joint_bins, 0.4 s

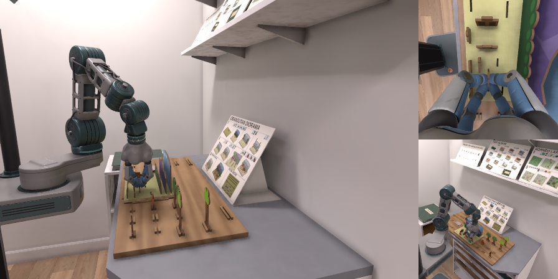R joints -30 92 4 129 -13 55 1, 362 -115 66, 4 20 -98, 59 -79 -13, 5, tips 0 -11 157, 13 0 157, 0 12 157, -12 0 156. Torso joints 571. Base. Camera 200 -1030 410, 42 88 -20, 90 -43 1

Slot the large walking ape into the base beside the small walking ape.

128 128 129 129 128 126 128 5 128 118 133 143 129 136 127 142 135 116 129 135 128 128 128 128
